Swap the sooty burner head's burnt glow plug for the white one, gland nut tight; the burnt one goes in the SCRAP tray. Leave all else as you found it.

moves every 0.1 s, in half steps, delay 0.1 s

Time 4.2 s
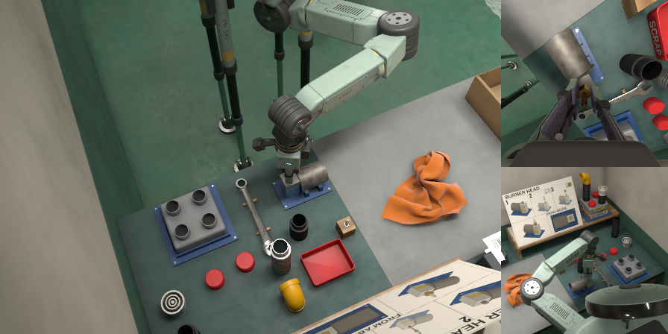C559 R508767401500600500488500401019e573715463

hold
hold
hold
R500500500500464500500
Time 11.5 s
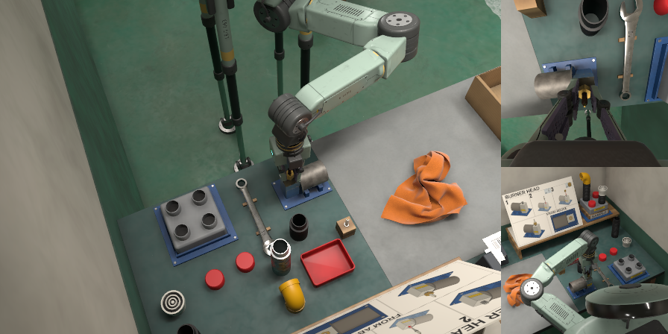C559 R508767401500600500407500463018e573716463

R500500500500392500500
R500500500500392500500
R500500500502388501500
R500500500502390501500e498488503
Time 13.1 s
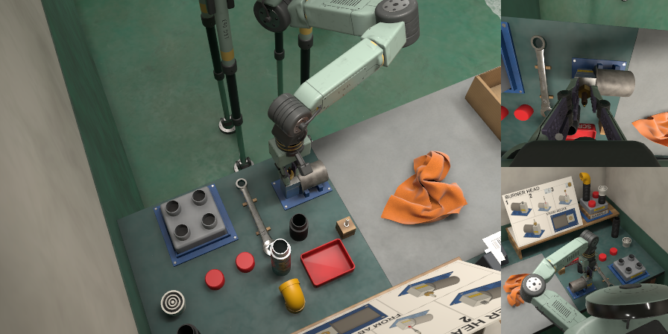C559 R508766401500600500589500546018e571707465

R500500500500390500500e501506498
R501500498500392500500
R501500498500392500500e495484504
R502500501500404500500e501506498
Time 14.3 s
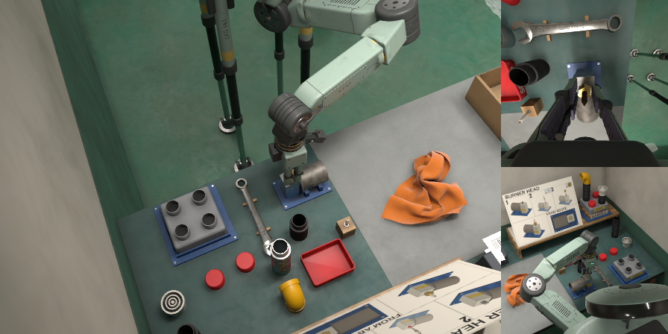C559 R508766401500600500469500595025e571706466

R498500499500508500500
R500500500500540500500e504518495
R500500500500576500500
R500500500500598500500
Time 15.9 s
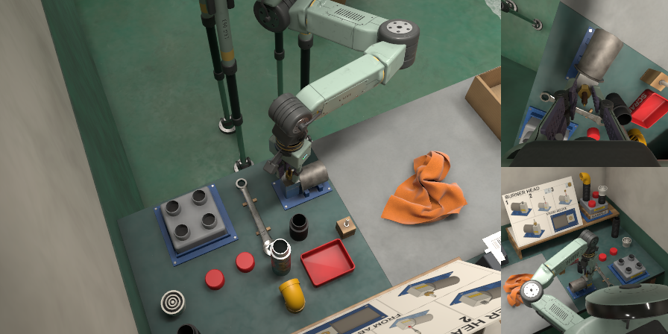C559 R508766401500600500571501429025e573721461

R500498500500610500500
R500500500500610500500e500508497
R500500500500610500500e501484506
R500500500500608500500
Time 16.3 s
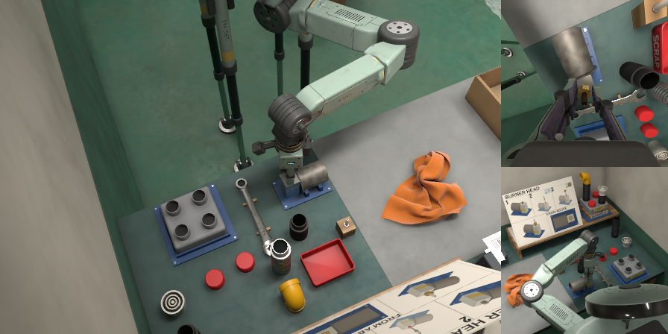C559 R508767401500600500495500400025e573721461

R500500500500610500500
R500502500500610500500e500492503
R500500500500608500500
R500498500500608500500
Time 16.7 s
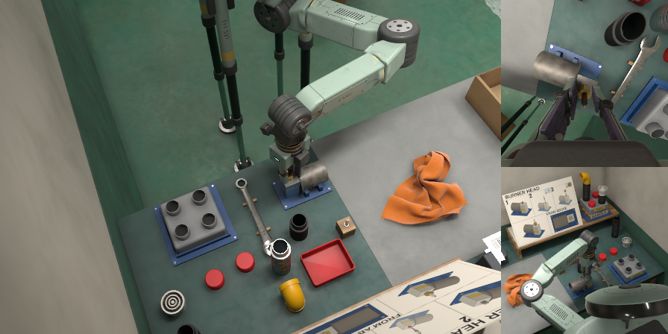C559 R508766401500600500422500437025e573720462

R500500500500608500500e500510497
R500500500500598500500e499484504
R500500500500580500500
R500500500500546500500
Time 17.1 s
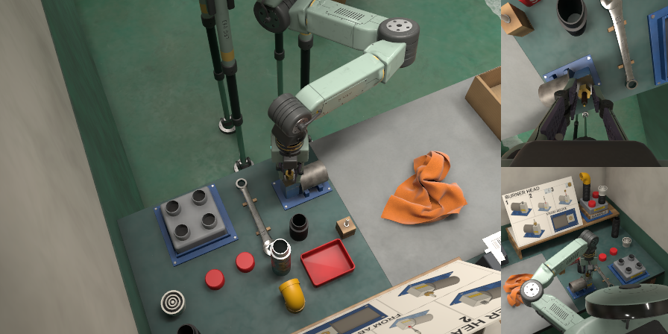C559 R508766401500600500400500500025e573720462

hold
R500500500500502500500
R500498500500500500474
hold
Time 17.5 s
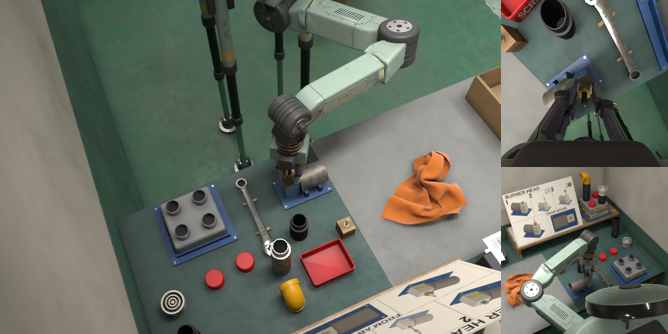C559 R508766401500600500402500521025e573720461

hold
hold
hold
hold
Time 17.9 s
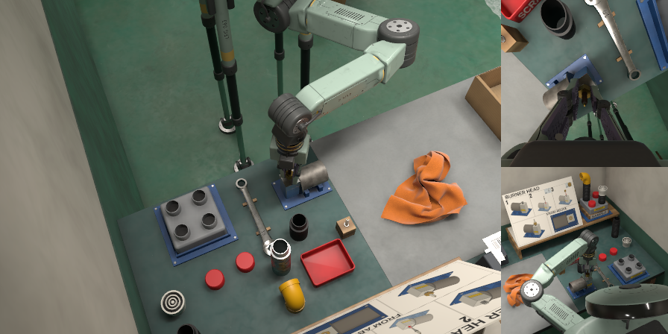C559 R508766401500600500402500521019e573720461

hold
hold
R500500500500460500500
R500500500500420500500
R500500500500402500500
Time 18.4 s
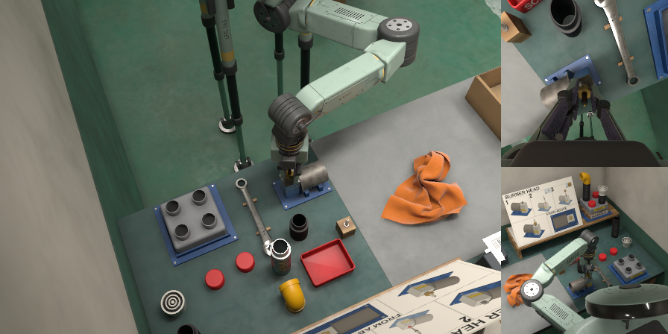C559 R508766401500600500400500509018e573719462

R500500500500394500500e497464510
R500500500500390500500
R500500500500388500500
R500500500500390500500
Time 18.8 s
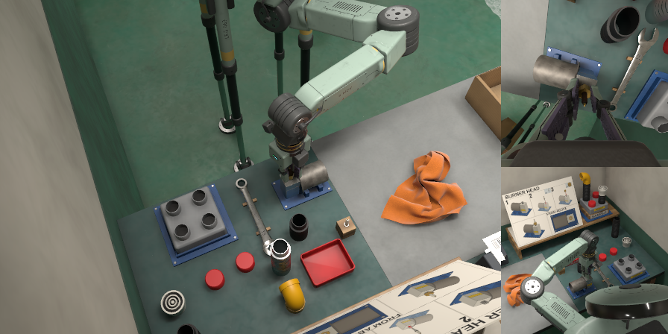C559 R508766401500600500431500428018e572713464

R500500500500392500500
R500500500500390500500e498488503
R500500500500392500500e500500500
R500500500500390500500e500500500
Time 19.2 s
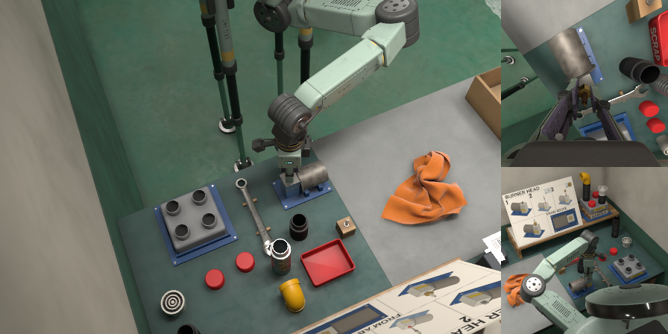C559 R508766401500600500505500400018e571707465

R500500500500388500500e501506498
R500500500500388500500
R500500500500390500500e500500500
R500500500500392500500e501506498
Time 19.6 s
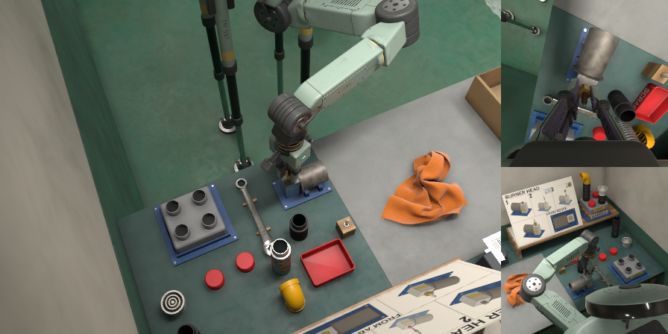C559 R508766401500600500571500430018e571707465

R500500500500392500500e500500500
R500500500500388500500e501506498
R500500500500390500500
R500500500500390500500e500498500
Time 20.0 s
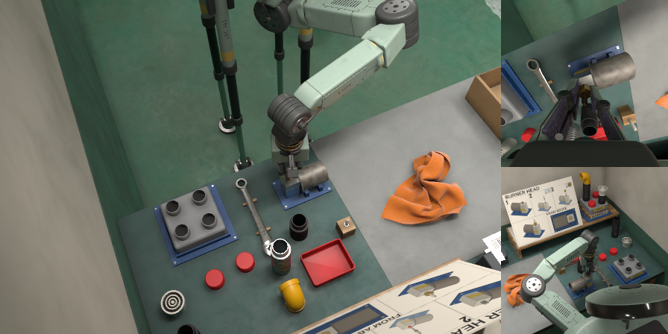C559 R508766401500600500599500515018e572708465

R500500500500388500500e503504500
R500500500500392500500e500498500
R500500500500390500500e501506498
R500500500500390500500
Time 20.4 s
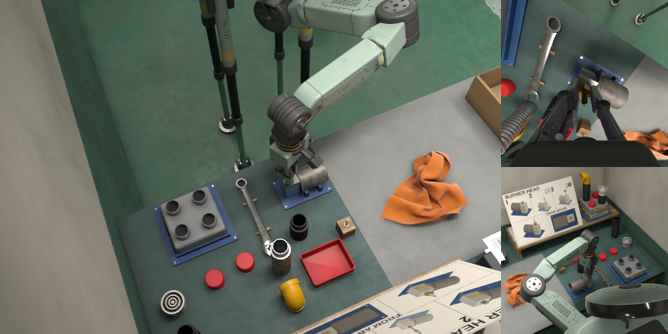C559 R508766401500600500555500584018e571707465

R500500500500392500500
R500500500500402500500e494476508
R500500500500422500500e504512498
R502500501500454500500
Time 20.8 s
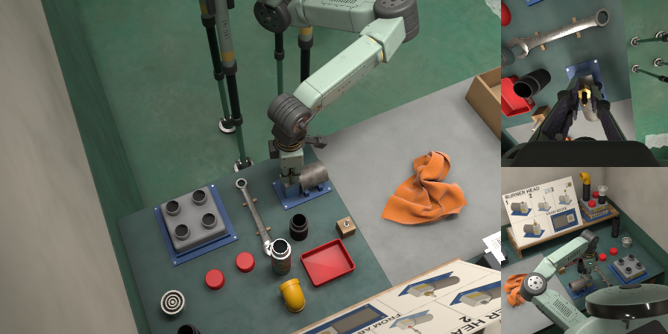C559 R508766401500600500482500598018e570704466

R502500501500484500500
hold
hold
R500500500500500500510
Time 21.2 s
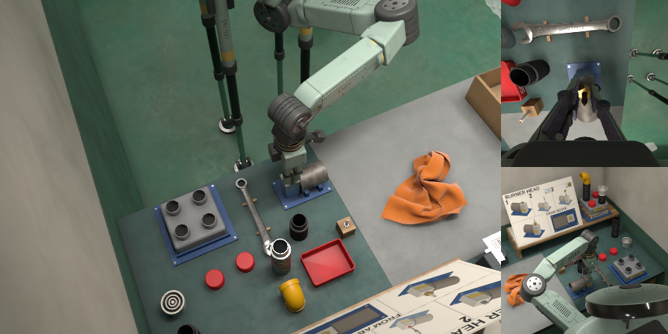C559 R508766401500600500469500595018e571706465

R500500500500500500507
hold
hold
R500500500500508500500
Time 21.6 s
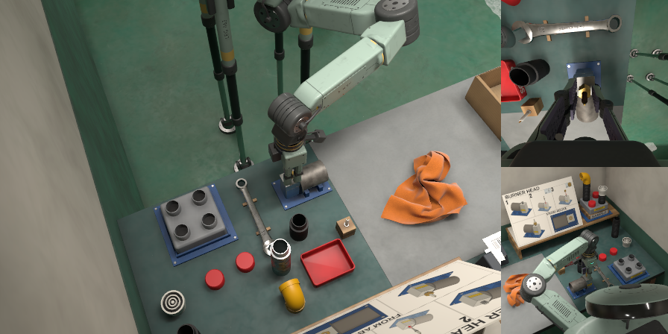C559 R508766401500600500468500595025e571706465

R500500500500540500500
R500500500500576500500
R500502500500596500500e507536490
R500502500500606500500
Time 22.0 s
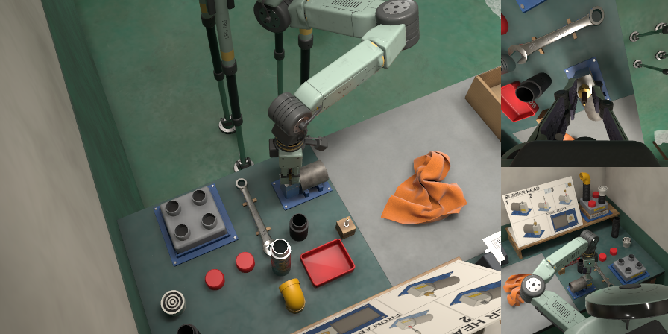C559 R508766401500600500508500600025e572708465

R500500500500608500500
R500500500500608500500
R500500500500608500500
R500500500500610500500
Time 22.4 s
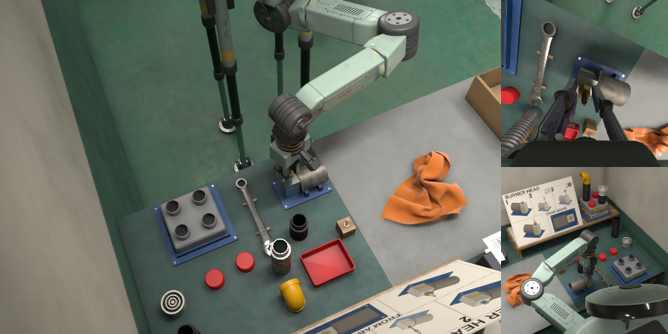C559 R508766401500600500571500570025e573716463

R500500500500610500500
R500500500498608499500e500508497
R500500500500608500500e500498500
R500500500500610500500
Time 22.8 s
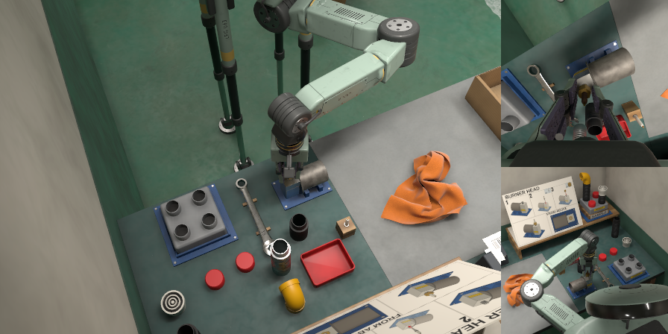C559 R508766401500600500599500484025e573720462

R500500500500610500500e501508498
R500502500500610500500e499492502
R500500500500610500500
R500500500500610500500
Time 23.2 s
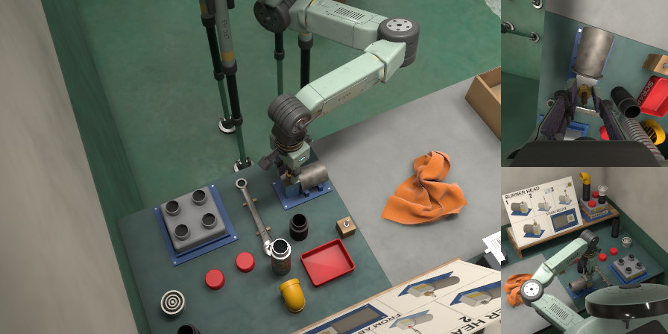C559 R508766401500600500554500416025e573719462

R500500500500608500500e500492503
R500500500500610500500e501484506
R502498501500608500500
R500500500500612500500e501516496
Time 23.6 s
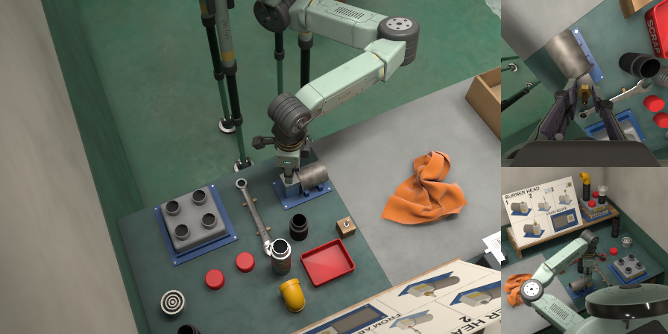C559 R508766401500600500475500403025e573719462

R500502500500612500500e499492502
R500500500500610500500
R500498500500608500500
R498500499500606500500e499492502
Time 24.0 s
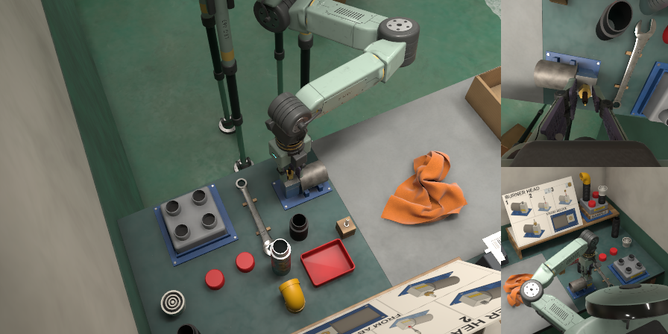C559 R508766401500600500411500454025e573720462

R500500500500596500500e499484504
R502500501500582500500
R501502498500548500500
hold
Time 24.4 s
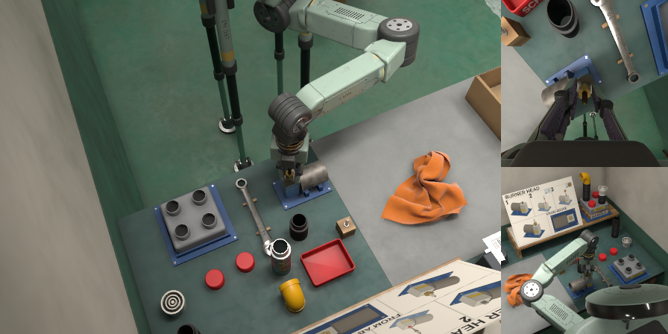C559 R508766401500600500401500514025e573720462

hold
R499498502500500500474
hold
R500500500
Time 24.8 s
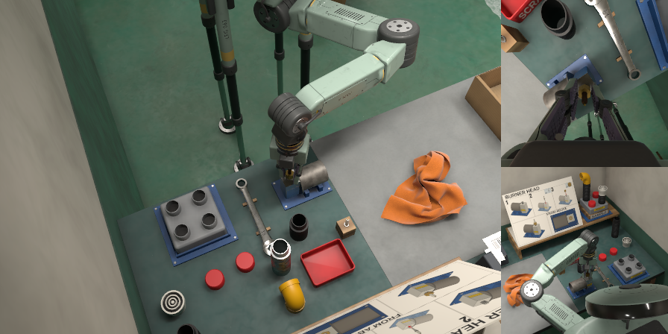C559 R508766401500600500402500521021e573720461

hold
hold
hold
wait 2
R500500500500460500500
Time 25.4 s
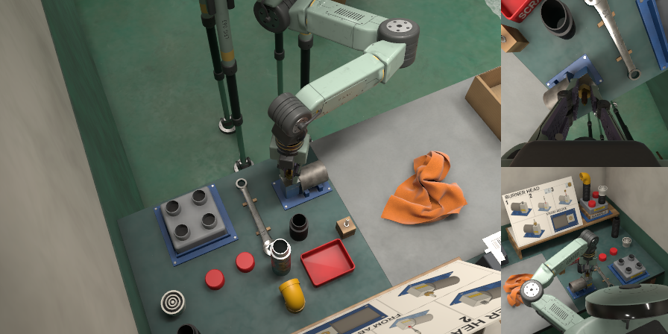C559 R508766401500600500402500521018e573720461

R500500500500420500500
R500500500500402500500
R500500500500394500500
R500500500500390500500
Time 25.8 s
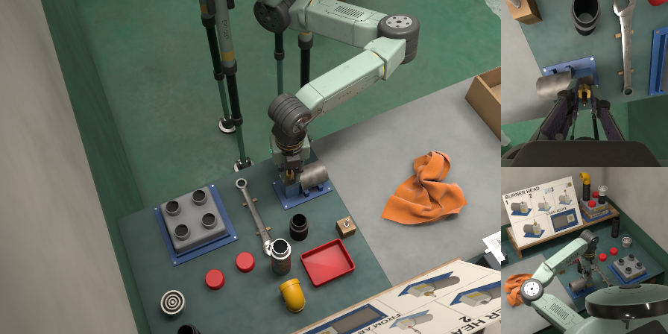C559 R508766401500600500402500483018e573717462

R500500500500390500500
R500500500500390500500
R500500500500390500500
R500500500500390500500
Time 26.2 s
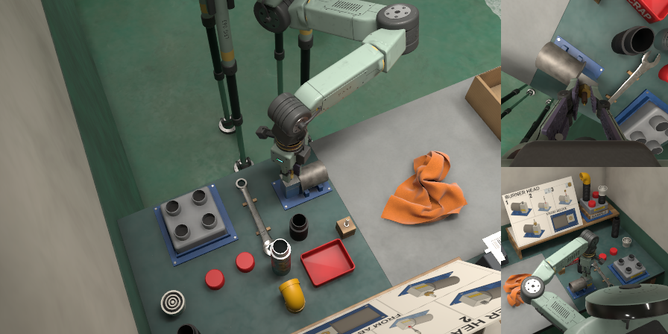C559 R508766401500600500455500411018e572711464

R500500500500388500500e499492502
R500500500500392500500
R500500500500390500500e503508500
R500500500500390500500
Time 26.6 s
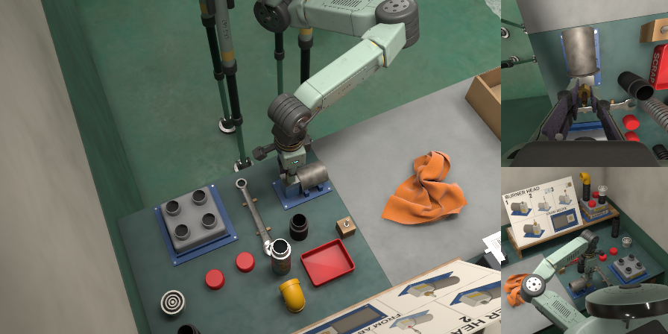C559 R508766401500600500537500407018e571707465

R500500500500390500500e499494502
R500500500500392500500e503506500
R500500500500392500500
R500500500500390500500e501506498
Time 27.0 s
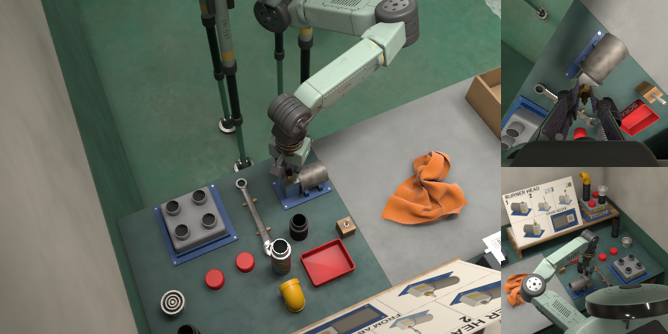C559 R508766401500600500593500464018e571708465

R500500500500392500500e504510498
R500500500500392500500e499494502
R500498500500388500500e500500500
R500498500500390500500
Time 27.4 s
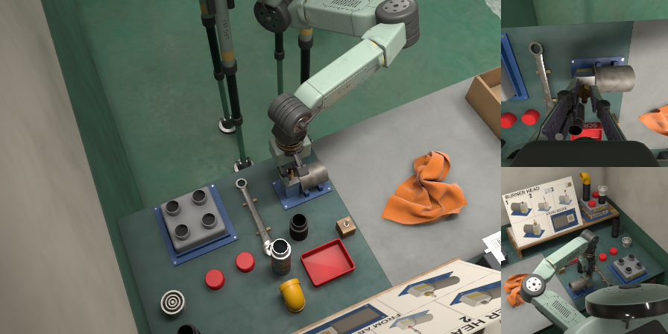C559 R508766401500600500589500545018e571707465

R500498500500388500500e501504498
R500496500500390500500e501504498
R500496500500392500500
R500496500500402500500
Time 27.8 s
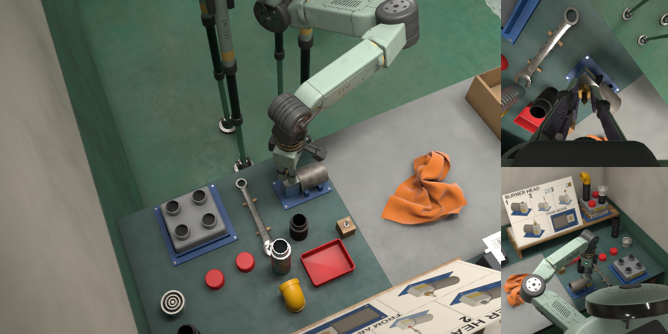C559 R508766401500600500527500596018e572708465

R500496500500422500500
R502498501500454500500
R500500500500484500500
R500500500
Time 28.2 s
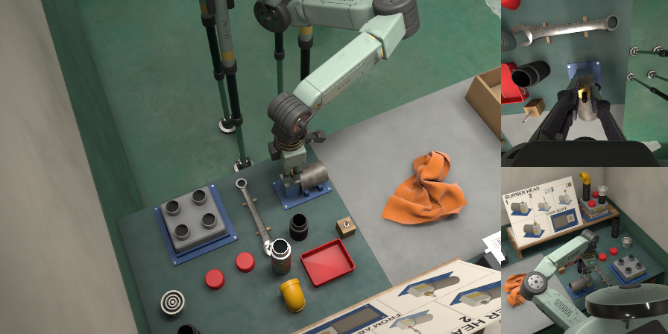C559 R508765401500600500470500595018e570702467

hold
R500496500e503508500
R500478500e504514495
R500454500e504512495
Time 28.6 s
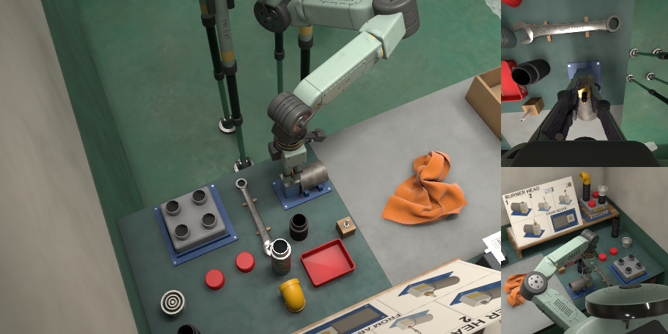C559 R508765401500600500469500595018e570702466

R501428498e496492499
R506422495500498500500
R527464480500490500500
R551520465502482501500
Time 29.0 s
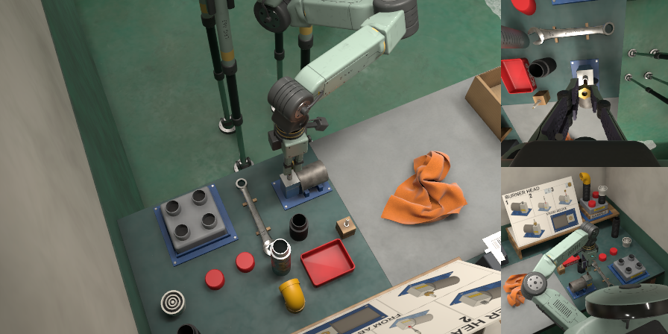C559 R508751401500600499469500595019e569701467

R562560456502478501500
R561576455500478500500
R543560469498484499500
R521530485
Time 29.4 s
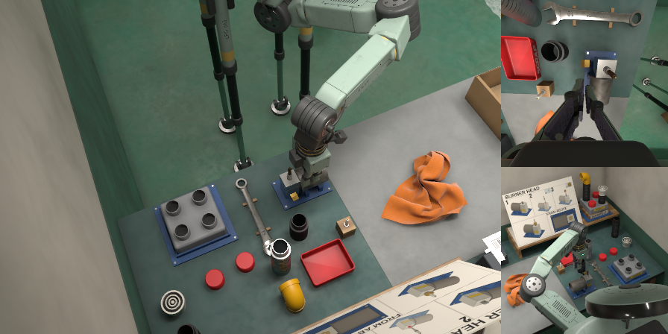C559 R520761392499600501455499589000e572706466

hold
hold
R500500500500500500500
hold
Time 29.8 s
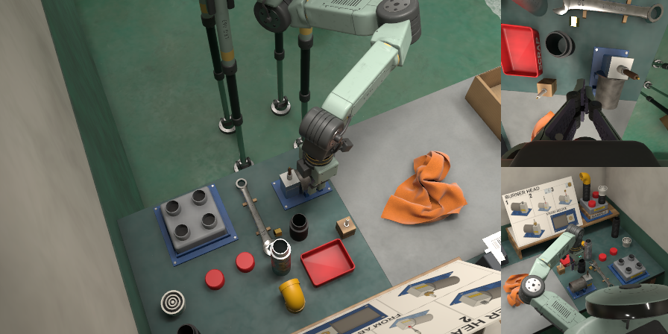C559 R523764391500600500452500588000e572707466

R500492500500500500526
R497470500
R491448506500504500500
R471434519500510500500
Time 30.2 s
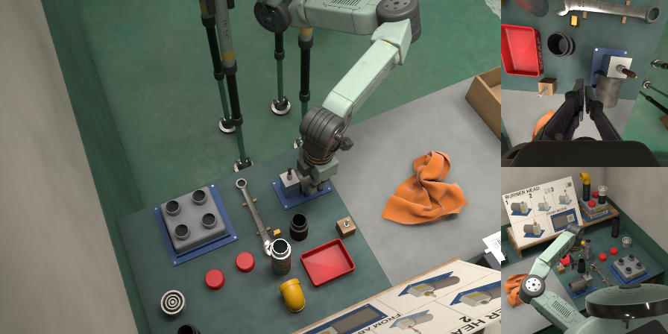C559 R523762391500600500452500588005e572706466

R450436530500518500500
R432464542500526500500
R432492542500526500500
R454512528500518500500
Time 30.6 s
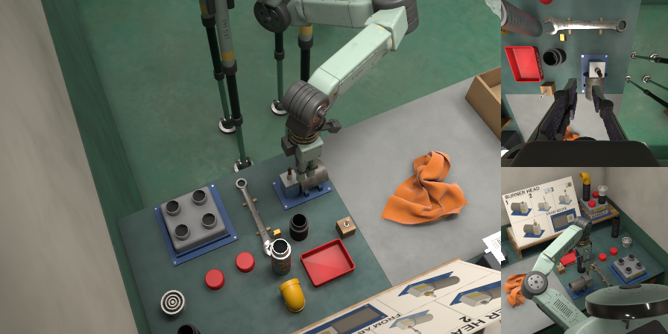C559 R513750397500600500464500593026e569700467

R476516515500508500500
R492512504
hold
hold
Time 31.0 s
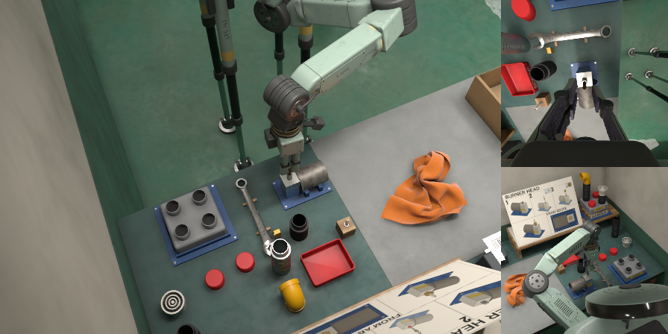C559 R506752401500600499472501596026e568700466

hold
R502514501500500500496
R503526500
R501538498e508522493
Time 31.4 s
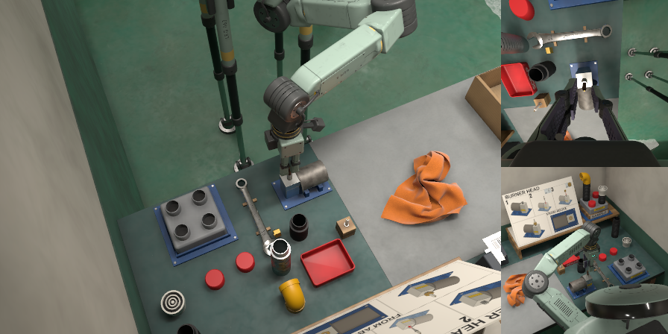C559 R506754401500600500472500596022e568700466

R500540500
R499536502
R500524500
R500512500
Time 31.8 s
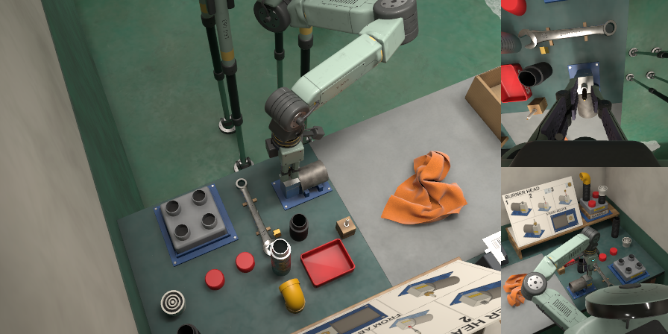C559 R506761401500600500472500596022e570704465

hold
hold
R500500500500500500478
hold
hold
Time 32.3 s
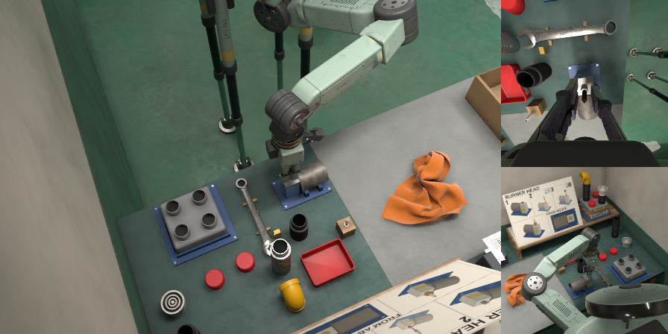C559 R506763401500600500472500596021e570705465

hold
hold
hold
hold
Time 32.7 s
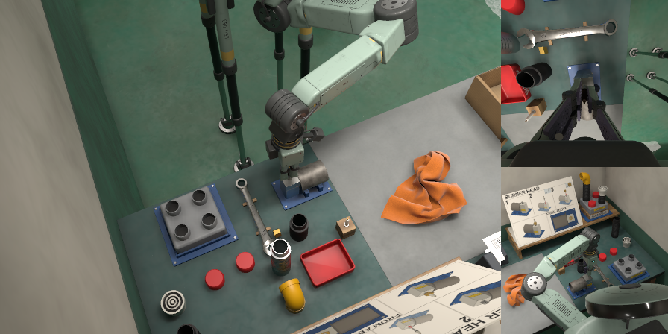C559 R506763401500600500472500596008e570705465

hold
R500478500
R500454500
R500428500
